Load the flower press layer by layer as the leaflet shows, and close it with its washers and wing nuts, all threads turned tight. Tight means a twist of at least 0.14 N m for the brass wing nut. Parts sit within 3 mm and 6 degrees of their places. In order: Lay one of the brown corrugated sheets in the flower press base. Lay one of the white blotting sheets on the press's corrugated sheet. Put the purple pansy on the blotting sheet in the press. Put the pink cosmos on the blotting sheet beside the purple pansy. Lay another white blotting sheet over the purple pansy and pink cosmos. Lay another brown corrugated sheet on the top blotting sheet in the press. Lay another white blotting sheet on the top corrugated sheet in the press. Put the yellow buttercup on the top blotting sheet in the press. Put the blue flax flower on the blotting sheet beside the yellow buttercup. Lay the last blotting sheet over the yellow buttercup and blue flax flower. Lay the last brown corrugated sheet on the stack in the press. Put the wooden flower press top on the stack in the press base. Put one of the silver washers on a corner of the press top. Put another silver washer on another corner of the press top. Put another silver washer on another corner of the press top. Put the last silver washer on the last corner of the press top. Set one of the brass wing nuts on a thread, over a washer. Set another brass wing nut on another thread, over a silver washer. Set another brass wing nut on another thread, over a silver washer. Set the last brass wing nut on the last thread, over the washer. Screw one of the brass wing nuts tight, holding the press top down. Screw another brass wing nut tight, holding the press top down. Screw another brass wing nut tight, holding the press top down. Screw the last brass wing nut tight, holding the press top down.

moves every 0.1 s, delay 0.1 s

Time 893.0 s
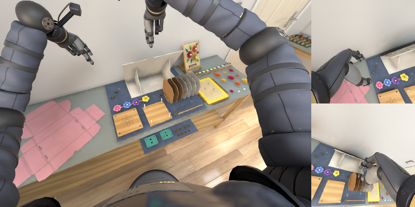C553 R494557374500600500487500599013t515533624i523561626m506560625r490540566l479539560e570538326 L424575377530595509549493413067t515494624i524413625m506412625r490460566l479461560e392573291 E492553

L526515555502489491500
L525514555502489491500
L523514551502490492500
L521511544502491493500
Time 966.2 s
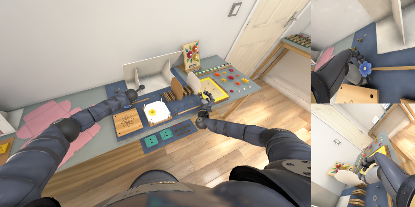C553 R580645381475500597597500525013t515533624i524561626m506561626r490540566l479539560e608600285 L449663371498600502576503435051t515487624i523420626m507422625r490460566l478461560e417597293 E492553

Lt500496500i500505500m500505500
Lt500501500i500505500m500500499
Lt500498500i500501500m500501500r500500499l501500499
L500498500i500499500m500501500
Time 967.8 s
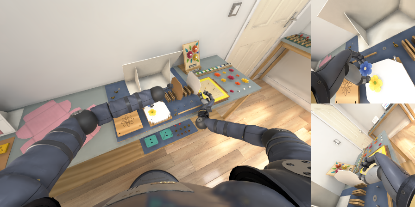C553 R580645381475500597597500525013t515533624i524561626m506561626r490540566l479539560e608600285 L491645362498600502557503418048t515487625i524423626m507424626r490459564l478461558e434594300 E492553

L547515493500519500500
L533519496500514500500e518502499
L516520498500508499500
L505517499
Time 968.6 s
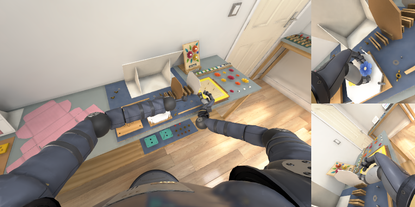C553 R580645382475500597597500525013t515533624i524561626m506561626r490540566l479539560e608600285 L509656359499600502533502406048t515487625i524423626m507424626r490459564l478461558e445596299 E492553

L499500500500499500500
L499500500500498500500
L499500500500498500500
hold
hold
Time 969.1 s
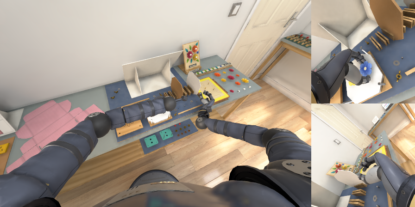C553 R580645382475500597597500525013t515533624i524561626m506561626r490540566l479539560e608600285 L509656359499600502535502406048t515487625i524423626m507424626r490459564l478461558e446596299 E492553

hold
R500499500 L500499500t501499500
Lt500499500m500501500
Lt500501500i500499500m500499500
R500500500 L500499499t500503500i500497500m500497500
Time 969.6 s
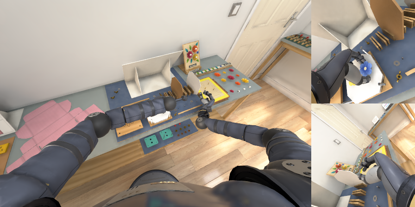C553 R580645382475500597597500525013t515533624i524561626m506561626r490540566l479539560e609599285 L509656359499600502535502406049t515487625i524423626m507424626r490459564l478461558e446596299 E492553

L500498499t500504500i500495500m500496500
L500496500t500507500i500491500m500491500
L500489500t500505500i500492500m500491500r500500501l500500501
R499500501 L498481500r500500502
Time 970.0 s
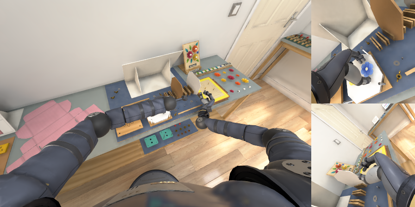C553 R580645382475500597597500525013t515533624i524561626m506561626r490540566l479539560e608599285 L509655359499600502535502406058t515492625i524417626m507419626r490459564l478461558e446596299 E492553

R497500505 L486474499l501500501
R494500511 L471473498500499500500l501500501e468491504
R491500516499500500500 L453479496t500499500e453492500
R491499519 L440487495499499500500t500499500e443494493
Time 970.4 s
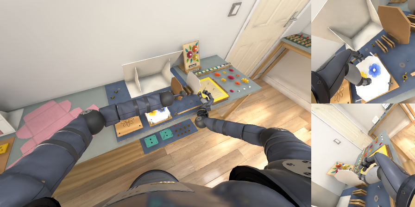C553 R579645384475499597597500525013t515533624i524561626m506561626r490540566l479539560e606600286 L503645359499600503536503407067t515495625i524412626m507412626r490459566l479461559e438593301 E492553

R492499517 L434491494e440495487
R494499513 L434491494499499500500i500501500e442493483
R497500507 L435491494r500501500e444491479
L436491494499499500500e447488476
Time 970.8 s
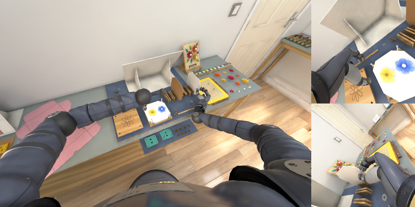C553 R576645391475500597597500525013t515533624i524561626m506561626r490540566l479539560e602602290 L477640356499600502537502407066t515494625i524412626m507412626r490459566l479461559e413591296 E492553

L435491494e449486473
L435491495499499500500e452484470
L440492495e459484470
L448493496499499500500e467486472
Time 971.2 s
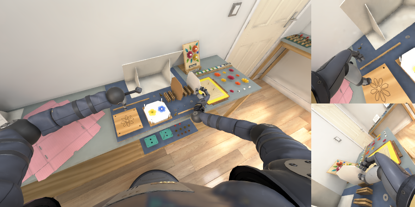C553 R576645392475500597597500525013t515533624i524561626m506561626r490540566l479539560e602602290 L449636354499600501538501408066t515494625i524413626m507412626r490460566l479461559e391585284 E492553

L461495497e477489479
L474497498500499500500e485492486
L487498499
hold
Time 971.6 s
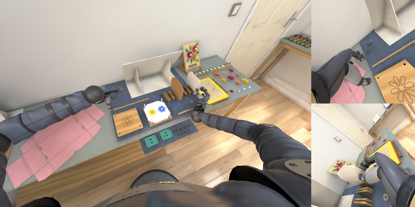C553 R576645392475500597597500525013t515533624i524561626m506561626r490540566l479539560e602602290 L431634352500600500539500408066t515494625i524413626m507412626r490460566l479461559e380580275 E492553

hold
hold
Rt500505500i499494500m500494500
hold
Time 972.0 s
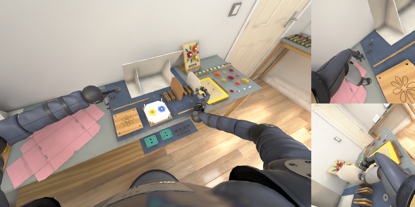C553 R576645392475500597597500525013t515533624i524561626m506561626r490540566l479539560e602602290 L430634352500600500539501408066t515494625i524413626m507412626r490460566l479461559e380579274 E492553

Rt500505500i500493500m500494500
Rt500505500i500494500m500494500
R501494499t500505500
R502484496t500502499i499497499m500498499
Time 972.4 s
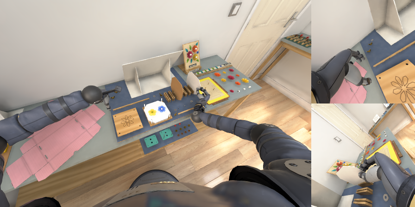C553 R576645392475500597597500525000t515539625i524554626m507554626r490540566l479539560e602602290 L430634352500600500539501408066t515494625i524413626m507412626r490460566l479461559e380579274 E492553

R504471494501500500500t501508497i499495498m499496497r500500499l500500499e518484496
R504457492t502513495i498494497m499494496r500500497l500500497e524477495
R502445491501500499500t502515494i498493497m499494496l501500497e526473494
R498439491501500497500t502515494m500493497r500500497e525472494
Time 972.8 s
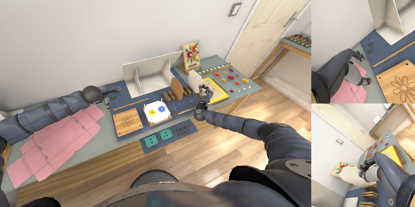C553 R577633389476500597597500524000t515540624i524552626m506552625r490540564l479539558e609596288 L430634352500600500539501408066t515494625i524413626m507412626r490460566l479461559e380580274 E492553

R487443486502498492500i499492497r500500497l501501498
R470454477503496485500l500500498
R457467470504495479500r500500497l500500498
R449478466506495475500l500500498
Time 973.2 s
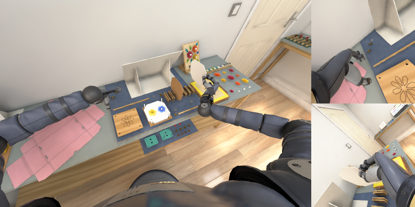C553 R571610383473501596596488527000t515540624i525551626m507552626r490540561l479540555e617586286 L430634352500600500539501408066t515494625i524413626m507412626r490460566l479461559e380580274 E492553

R446485464507494473500m498493496r500501497l500501498e490509507
R445488464506494473500e488508510
R445493464506494472500e486510510
R445502464507493470500r499501499l500501498
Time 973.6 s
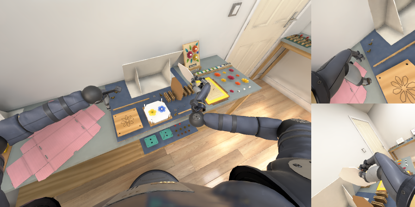C553 R549602367467506594582451532000t515540624i525551626m506552625r490541558l479540553e614589289 L430634352500600500539501408066t515494625i524413626m507412626r490460566l479461559e380580274 E492553

R448516466507493469500
R453530469507493469500
R457541472507492469500r500501499e481517505
R460548474506492469500e480516505
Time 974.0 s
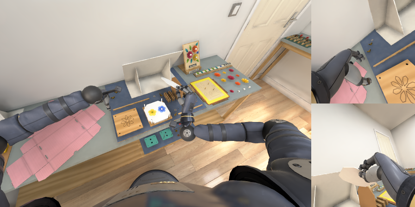C553 R525610351462514592544416531000t515540624i525551625m506552625r490541557l478541551e605598292 L430634352500600500539501408066t515494625i524413626m507412626r490460566l479461559e380580274 E492553

R464547477506493471500e479516504
R468544479505494474500e480515502
R474535482504495479500e484512501
R481525487502497485500e488508501
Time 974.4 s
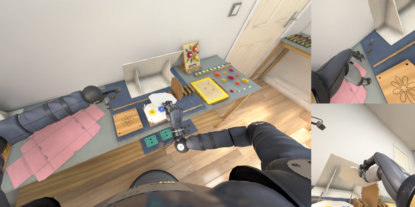C553 R511628343461521590507404526000t515540624i525551625m506552625r490542556l478541551e598603293 L430634352500600500539501408066t515494625i524413626m507412626r490460566l479461559e380580274 E492553

R489515493501498491500
R496506497
hold
hold
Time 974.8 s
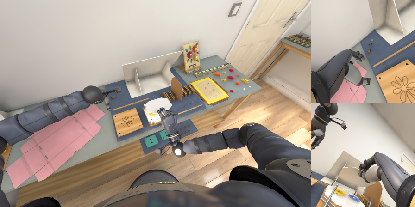C553 R506636339462525589492403523000t515540624i525551625m506552625r490542556l478541551e594606293 L430634352500600500539501408066t515494625i524413626m507412626r490460566l479461559e380580274 E492553

hold
R501502501499497501500
R502506501499494503500
R502512503499493503500
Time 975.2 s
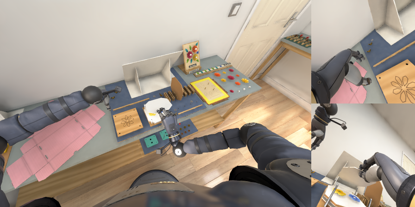C553 R506636339459525588492403524000t515540624i525551625m506552625r490542556l478541551e595605293 L430634352500600500539501408066t515494625i524413626m507412626r490460566l479461559e380580274 E492553

R500517504499494503500
R499517503
R499514501
R499507501
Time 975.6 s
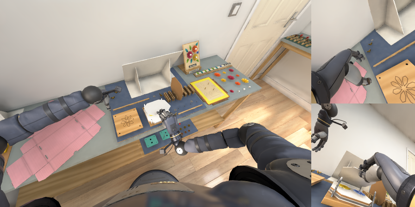C553 R506642340452525584494403525000t515540624i525551625m506552625r490542556l478541551e593606293 L430634352500600500539501408066t515494625i524413626m507412626r490460566l479461559e380580274 E492553

R500502500
hold
hold
Rt501511496i497494498m500495498r500501500
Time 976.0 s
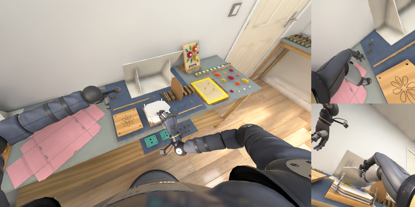C553 R506644340453525585494403525000t515540624i525551625m506552625r490542556l478541551e593607292 L430634352500600500539501408066t515494625i524413626m507412626r490460566l479461559e380580274 E492553

Rt500504499i499498499m500498499
R500500500t500499500i500501500m500501500r500499500
Rt500498500i501502500m500502500r500499500
Rt500497500i501503500m500503500
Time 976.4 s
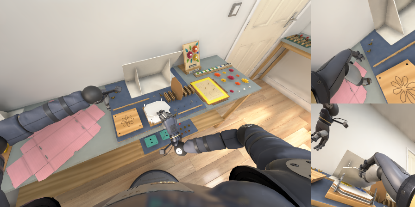C553 R506644340453525585494403525000t515539624i524552626m506553626r490542556l478541551e593607292 L430634352500600500539501408066t515494625i524413626m507412626r490460566l479461559e380580274 E492553

Rt500496500i501505500m500504500
Rt500494500i500507500m500506500r500500503l500500503
Ri499506500m500505500r500499504l500499503
Rr500499507l501498506
